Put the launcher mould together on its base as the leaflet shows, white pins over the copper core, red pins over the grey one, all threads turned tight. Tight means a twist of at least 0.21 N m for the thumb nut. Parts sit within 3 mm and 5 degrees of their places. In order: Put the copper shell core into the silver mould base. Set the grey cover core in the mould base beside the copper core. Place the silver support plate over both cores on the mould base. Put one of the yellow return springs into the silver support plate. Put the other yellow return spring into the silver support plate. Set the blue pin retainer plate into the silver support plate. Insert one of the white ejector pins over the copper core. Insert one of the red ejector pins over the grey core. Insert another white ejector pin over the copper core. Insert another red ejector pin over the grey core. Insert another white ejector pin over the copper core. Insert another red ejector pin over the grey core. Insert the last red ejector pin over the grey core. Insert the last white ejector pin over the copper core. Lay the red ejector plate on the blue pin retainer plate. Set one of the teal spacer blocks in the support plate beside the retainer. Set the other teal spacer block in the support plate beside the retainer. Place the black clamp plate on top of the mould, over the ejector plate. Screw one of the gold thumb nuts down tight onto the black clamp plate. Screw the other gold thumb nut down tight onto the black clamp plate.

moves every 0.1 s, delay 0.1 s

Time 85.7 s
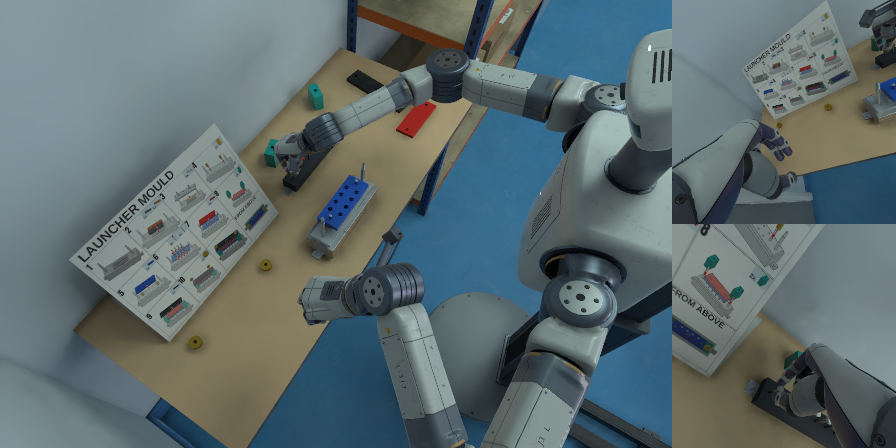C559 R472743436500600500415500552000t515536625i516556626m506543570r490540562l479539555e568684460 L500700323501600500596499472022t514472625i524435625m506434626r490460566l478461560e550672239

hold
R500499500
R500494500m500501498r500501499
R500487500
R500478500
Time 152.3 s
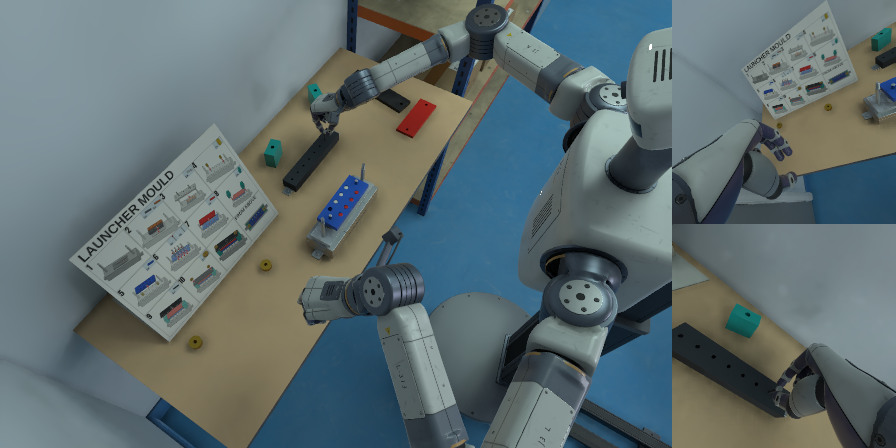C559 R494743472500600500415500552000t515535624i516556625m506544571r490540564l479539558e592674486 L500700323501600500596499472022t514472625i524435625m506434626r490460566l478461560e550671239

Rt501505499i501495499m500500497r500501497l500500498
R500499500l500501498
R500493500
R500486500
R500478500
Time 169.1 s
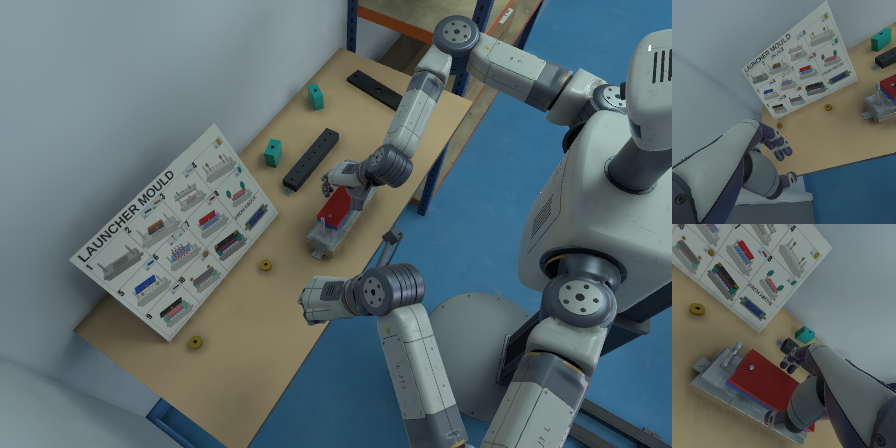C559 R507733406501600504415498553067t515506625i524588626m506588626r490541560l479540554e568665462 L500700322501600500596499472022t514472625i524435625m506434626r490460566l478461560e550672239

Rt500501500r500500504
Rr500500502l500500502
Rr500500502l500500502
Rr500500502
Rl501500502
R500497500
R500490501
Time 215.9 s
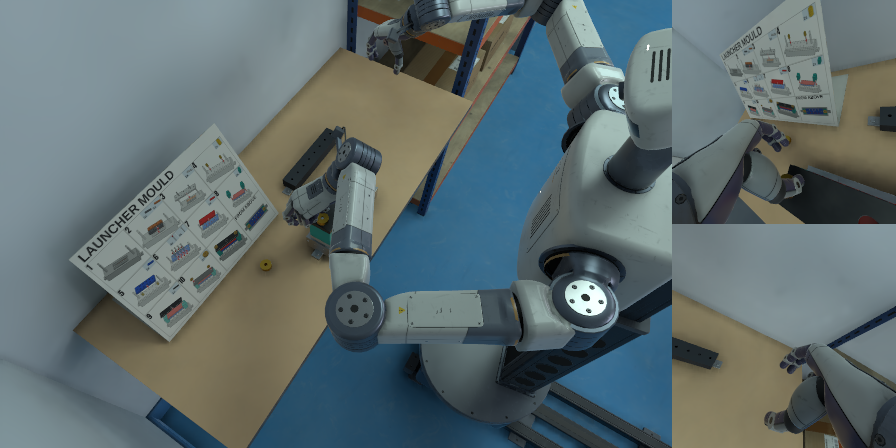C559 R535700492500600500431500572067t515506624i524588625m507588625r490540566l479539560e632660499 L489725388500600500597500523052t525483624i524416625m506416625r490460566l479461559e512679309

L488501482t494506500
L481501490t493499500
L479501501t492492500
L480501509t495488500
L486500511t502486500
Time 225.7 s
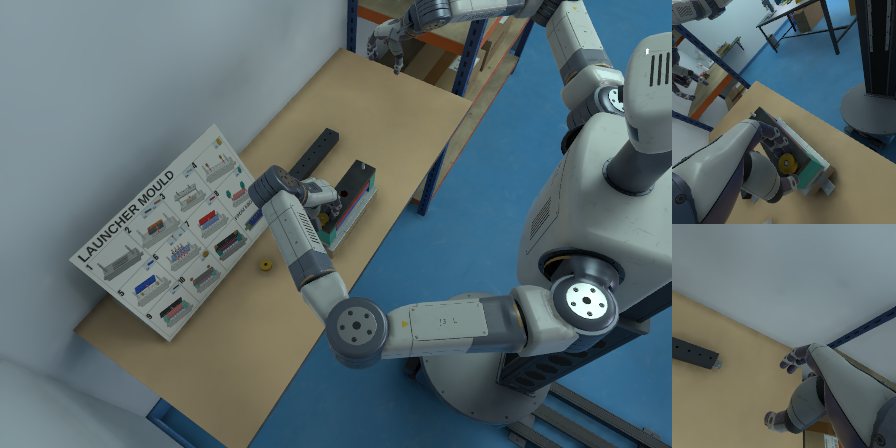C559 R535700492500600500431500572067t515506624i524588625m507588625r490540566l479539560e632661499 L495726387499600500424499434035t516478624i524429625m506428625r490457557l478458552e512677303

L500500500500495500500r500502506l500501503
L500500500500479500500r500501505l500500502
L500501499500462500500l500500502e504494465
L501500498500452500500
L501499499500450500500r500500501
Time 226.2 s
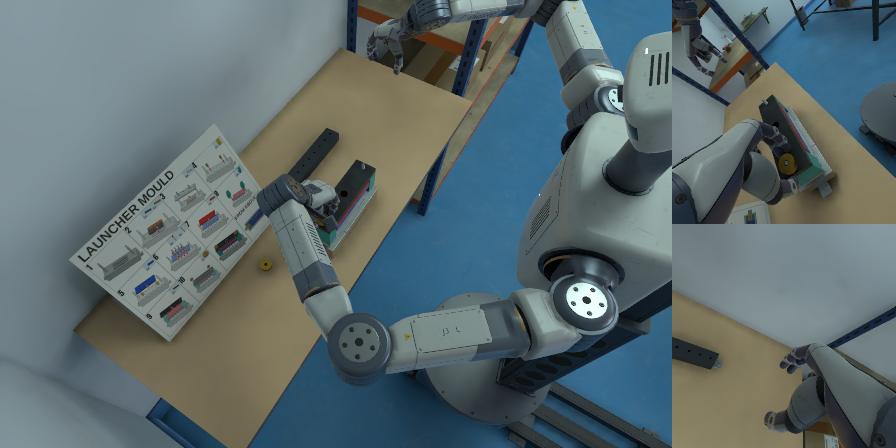C559 R535700492500600500431500572067t515506624i524588625m507588625r490540566l479539560e632661499 L495726387499600499451499413038t515480624i524427625m506427625r490460565l478460558e513676296

L501499500501453500500l501500501
L500500501501456500500
L500500500501459500500e504478488
L501500500500460500500e501490497
L501500500500459500500l500501500e499510502
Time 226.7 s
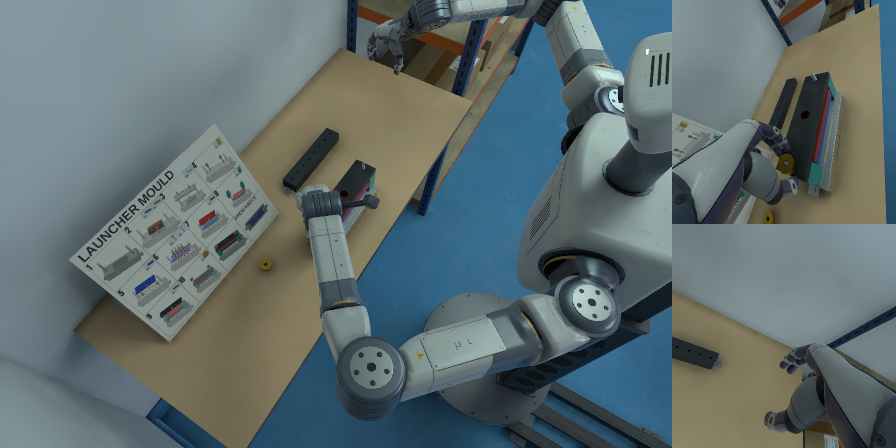C559 R535700492500600500431500572067t515506624i524588625m507588625r490540566l479539560e632661499 L495726387500600499533499406038t515480624i524427625m506427625r490460566l479460559e516667284

L500500501500454500500
L499501500500451500500
L499499501500450501500
L500500501500455501500
L500500500500472500500
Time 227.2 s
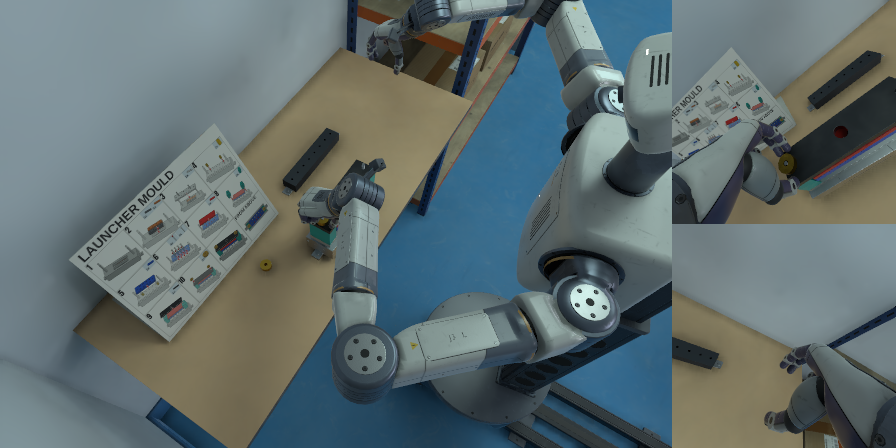C559 R535700492500600500431500572067t515506624i524588625m507588625r490540566l479539560e632661499 L495726387500600500591500458038t515480624i524427625m506427625r490460566l479461559e514671293

hold
L499500499499498500500
hold
Lt500498500i500502500m500502500
Lt500495500i500505500m500505500
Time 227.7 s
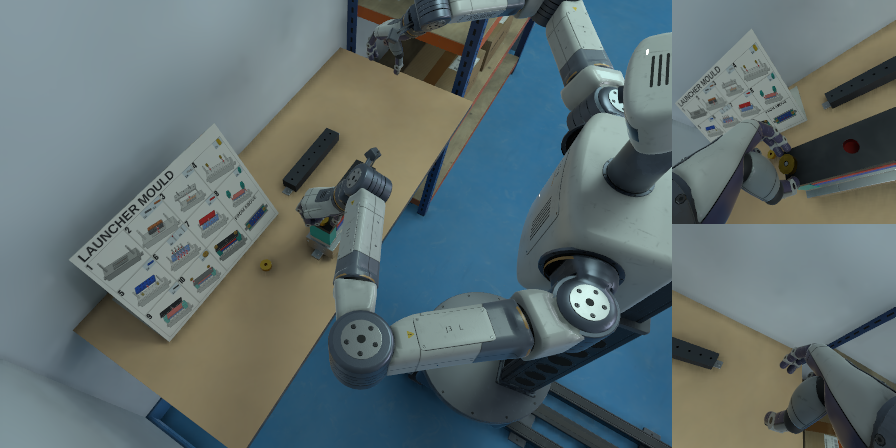C559 R535700492500600500431500572067t515506624i524588625m507588625r490540566l479539560e632661499 L495726387500600500595500467038t515480624i524427625m506427625r490460566l479461559e513671295

hold
Lt500496500i500505500m500505500
Lt500496500i500505500m500505500
Li500505500m500505500
Lt500501500i500505500m500505500
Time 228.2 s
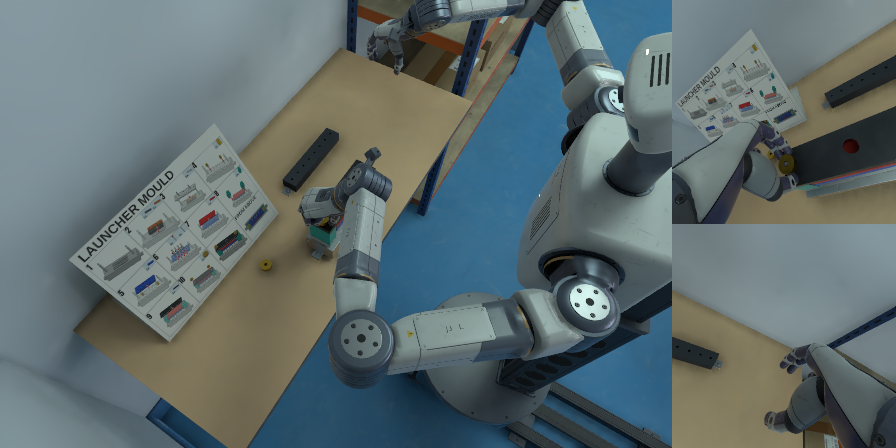C559 R535700492500600500431500572067t515506624i524588625m507588625r490540566l479539560e632661499 L495726387500600500595500467025t515474624i524434625m506434625r490460566l479461559e513671295

Lt500497499i500502499m500501499
Lt501485496i499506498m499506497r500500498l500499499
Lt502474492i498511496m499510495r500500497l501500497
L501500500t503470489i498514495m499513494l501500497
Lr500500497l501499497
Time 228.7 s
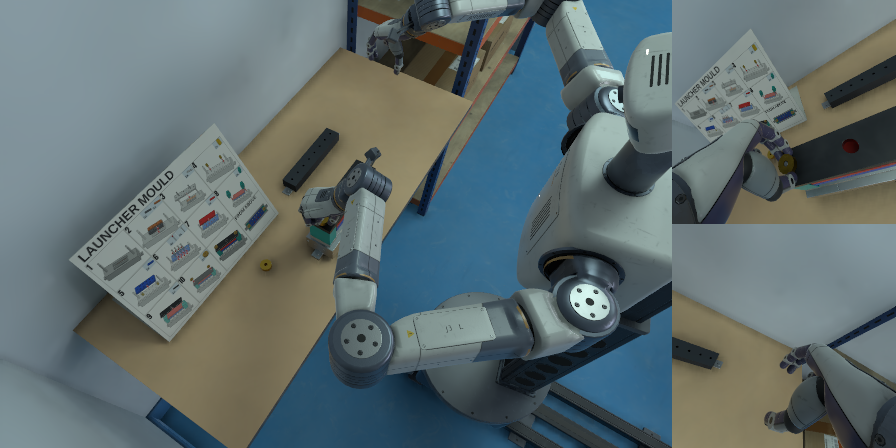C559 R535700492500600500431500572067t515506624i524588625m507588625r490540566l479539560e632661499 L495726387500600500594500467021t514472624i524436625m506436625r490460564l479461557e513671295

Li498515495m500513495r500500497l501500498
L500500500500506500500l500500498
L500500500500514500500r500500497l500500498
L500500500500519500500
L500500500500521500500i497515495r500499497l500499498
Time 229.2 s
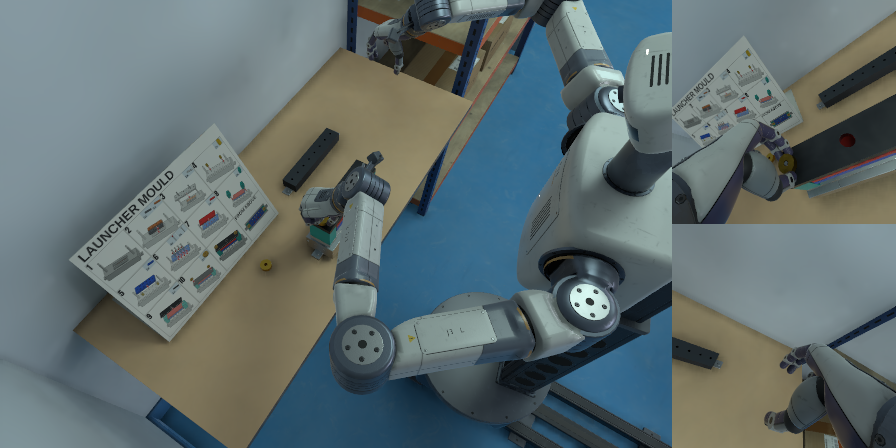C559 R535700492500600500431500572067t515506624i524588625m507588625r490540566l479539560e632661499 L495726387500600500588500453020t515471624i524436625m506437625r490460559l479460554e514671292

L500500500500521499500
L500500500500521499500e503497487
L500500500500521500500r499499499l500499499
L500500501500521500500
L500500500500521500500
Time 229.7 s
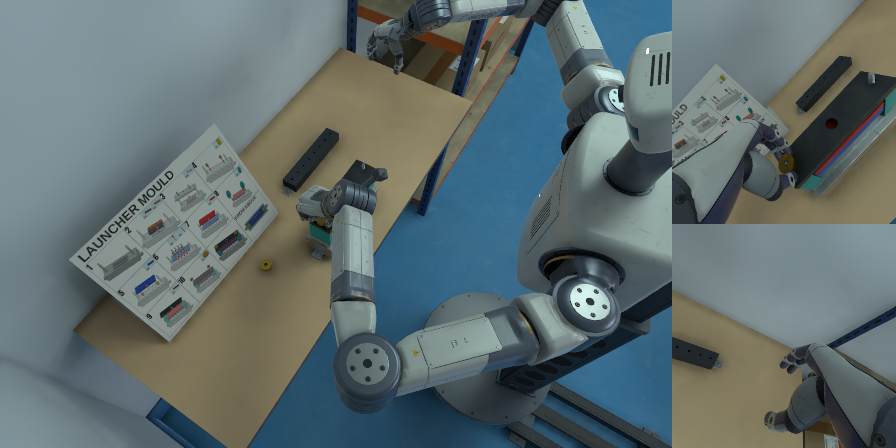C559 R535700492500600500431500572067t515506624i524588625m507588625r490540566l479539560e632661499 L495726387500600499568500427020t515471624i524436625m506437625r490459557l478459552e515671286

L500500500500521500500r500499499l500499499
L500500500500520500500
L500500500500521500500
L501500500500521500500
L501500500500521500500
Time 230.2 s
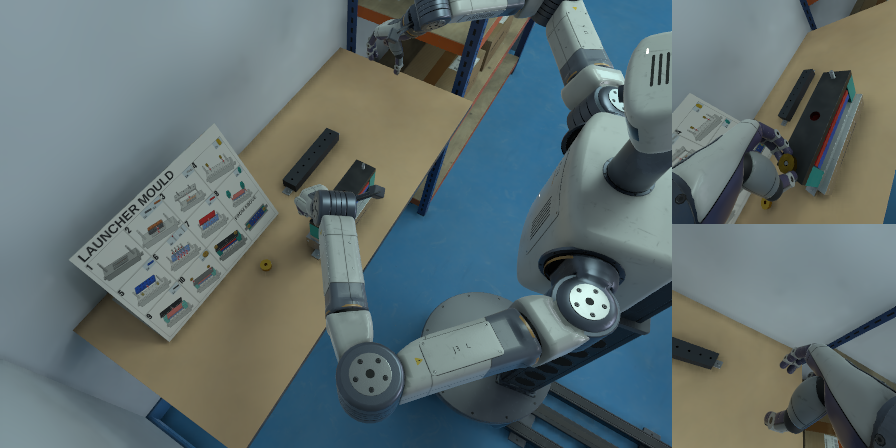C559 R535700492500600500431500572067t515506624i524588625m507588625r490540566l479539560e632661499 L495726387500600499537499407020t516471624i524436625m506437625r490458556l478458551e516671283

L500500501500521499500
L500500501500521500500
L501500500500521500500e499505504
L501500500500521500500
L501500500500521500500t502477492i498514495m500510495r500499499
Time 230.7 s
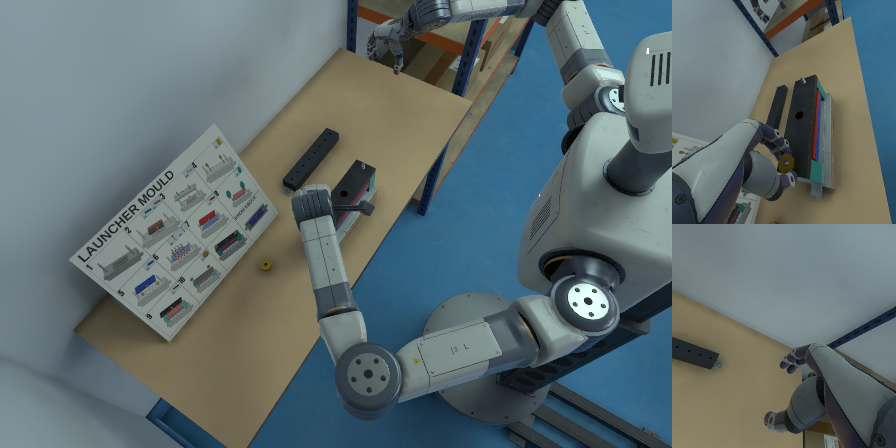C559 R534700492500600500431500572067t515506624i524588625m507588625r490540566l479539560e632660499 L495726387500600500499500400020t516472624i524436625m506437625r490458556l478458551e516674285

L501500500500521500500t502476491m500511495
L500500500500521500500t502474491i498515495r500499500
L500500500500521500500t502475492i498514496m499511496
L501500500500521500500t503473490i498515495m499512495e496502516
L500500500500521500500
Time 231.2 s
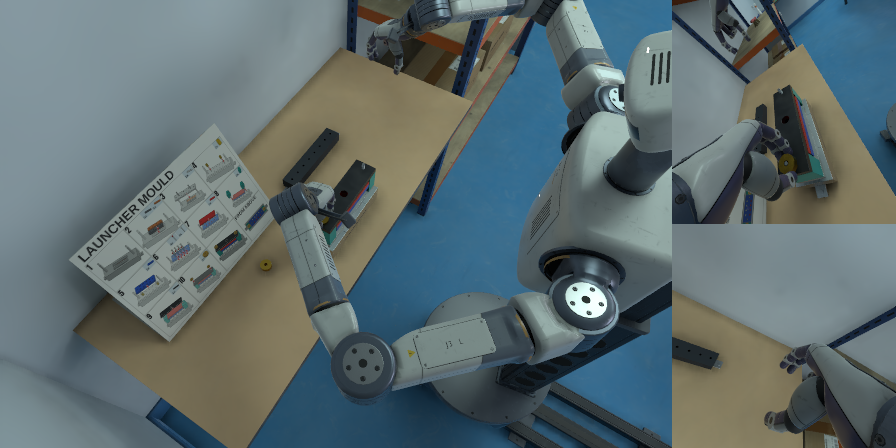C559 R535700492500600500431500572067t515506624i524588625m507588625r490540566l479539560e632661499 L495726387500600500463500407020t515472624i524436625m506437625r490457556l478458551e514678291

L500500500499521500500
L500500500500521500500t503472490
L500500500500521500500
L500500500500521500500i497516495
L501500500499515500500
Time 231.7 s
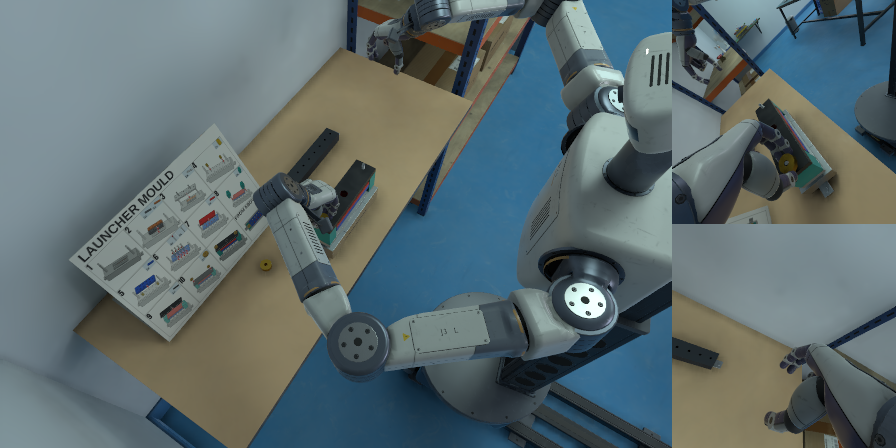C559 R535700492500600500431500572067t515506624i524588625m507588625r490540566l479539560e632661499 L495726387500600500432500427020t516472624i524436625m506437625r490457556l478458551e513679300

L501500500500507500500
hold
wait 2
L500500500t501481494i498510496m500508497
Lt500495499i500502499m500502499
Lt500502500i500498500m500498500
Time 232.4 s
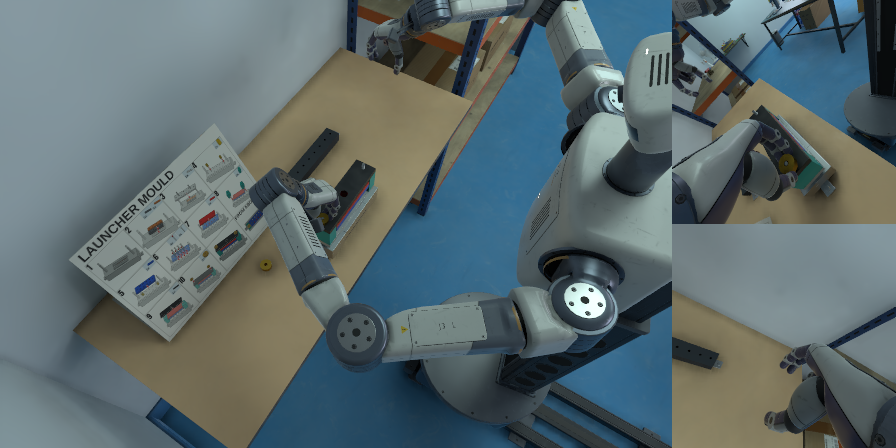C559 R535700492500600500431500572067t515506624i524588625m507588625r490540566l479539560e632661499 L495726387500600500427500431021t516473624i524436625m506437625r490457556l478458551e513680302

Lt500503500i500497500m500496500
Lt500506500i500493500m500493500r500500501l500500501
Lt500507500i500492500m500491500r500502504l500502503
Lt500505500i500494500m500494500r500501503l501502505
Lt499501500i500498500r500502506l500501503
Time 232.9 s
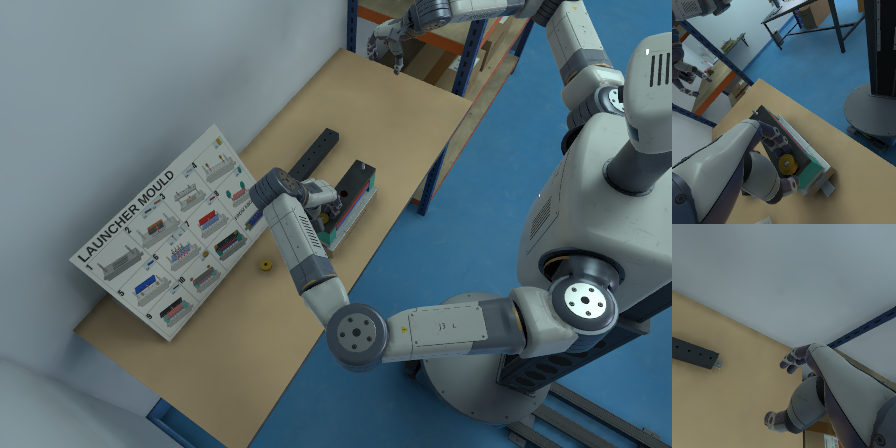C559 R535700492500600500431500572067t515506624i524588625m507588625r490540566l479539560e632661499 L495726387500600500427500431038t516480624i524427625m506427625r490459559l478460554e513680302

L500500500500494500500l501502503
L500500500499477500500r500500504l501502503e502495479
L500500499499460500500r500500502l501501504
L500499498500452500500r500500502
L501499499501451501500r500500502e507487465
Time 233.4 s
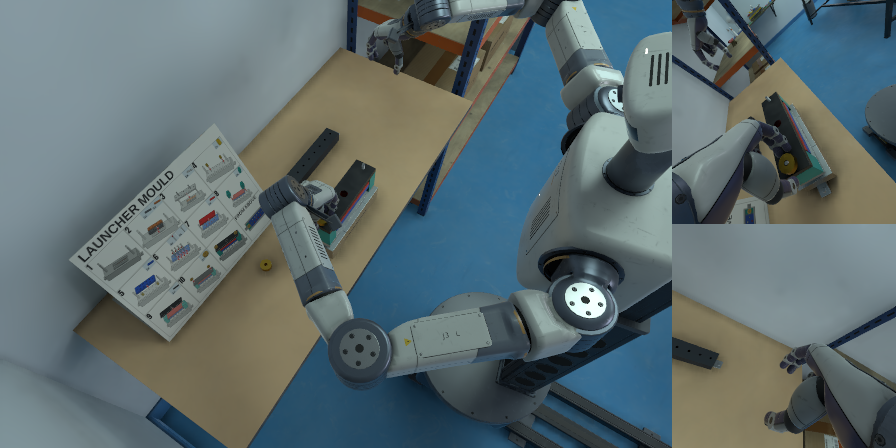C559 R535700492500600500431500572067t515506624i524588625m507588625r490540566l479539560e632661499 L495726387500600499457499410038t515480624i524427625m506427625r490459564l479461558e514678295

L501499500501453501500r500500502
L501500501501457500500
L501500501501458500500
Re501500500 L501500501500459500500e501503498
L501500500500457500500e499514505
